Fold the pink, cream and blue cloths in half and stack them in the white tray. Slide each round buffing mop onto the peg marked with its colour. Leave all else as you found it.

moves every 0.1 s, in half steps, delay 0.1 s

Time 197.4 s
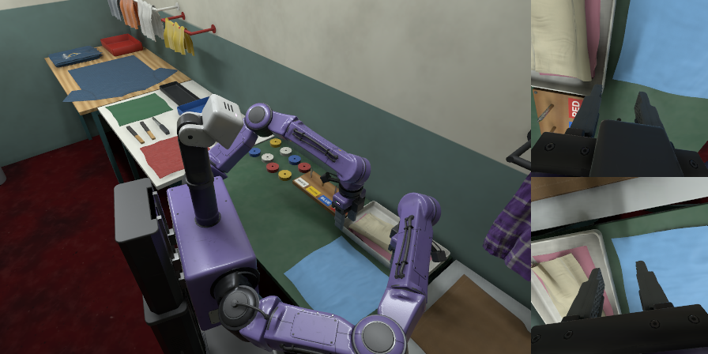C539 R586699393502600501420502441043e546659319 L555699434502600501419502441046e492633489

R425528440 L425530444498500502500e491486491
R434536449 L434534451
R445540458 L445538458
R456542467 L456540467498500502500
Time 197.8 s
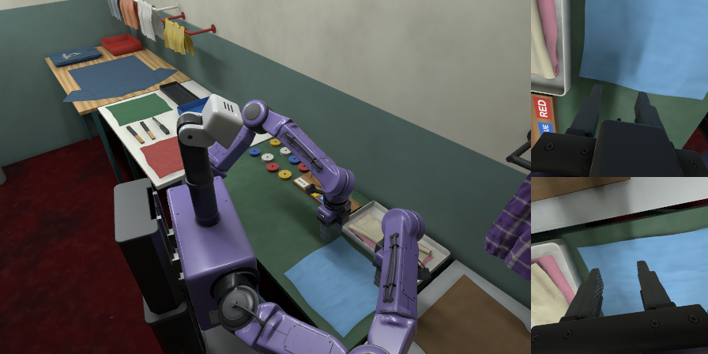C539 R574703383501600501419501441046e540661307 L543703425501600501419501441046e490630488

R465540474 L465540476
R476536483498500502500 L476538483
R483532488 L483532488
R489524493 L489524491
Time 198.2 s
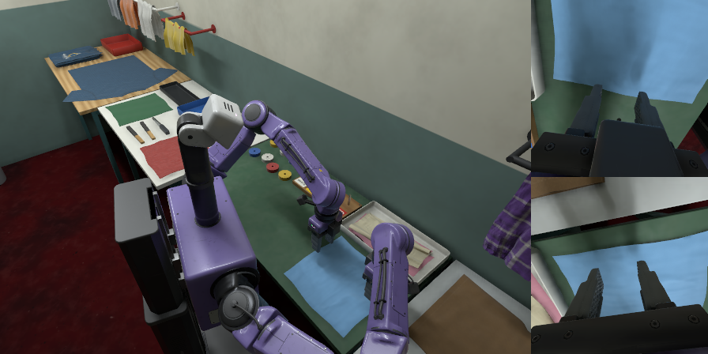C539 R568709379501600501419501441046e536664301 L537709421501600500420500441046e490630486

R493518495 L493516495
L496510496
hold
hold
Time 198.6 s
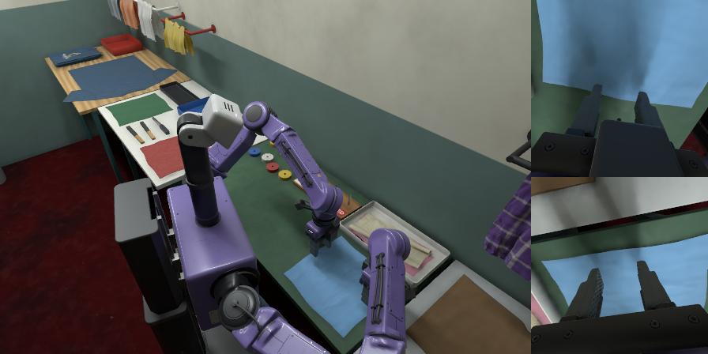C539 R566712378500600500419500441046e535666300 L536712419500600500420500441046e491630485

hold
hold
R498504500 L500504502
R500510500 L500508502
R500520500 L500518502
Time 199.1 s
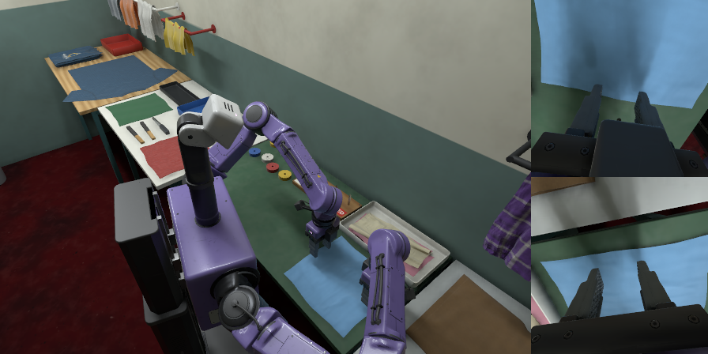C539 R566712378500600500419500441046e535666300 L536712419500600500419500441046e491630485

R500526500 L500526500
R500530500 L500530500e514516500
R500530500 L500530500
R500528500 L500526500
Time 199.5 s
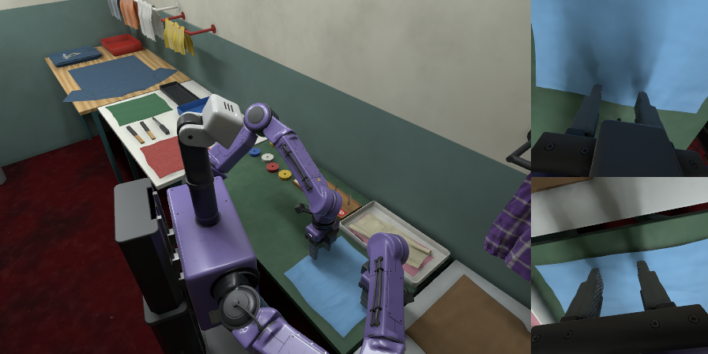C539 R566716378500600500419500441046e535667300 L536716419500600500419500441046e492631485

R500526502 L500524500
R500520500 L500520500
R500516500 L500516500
R498510500 L500512500
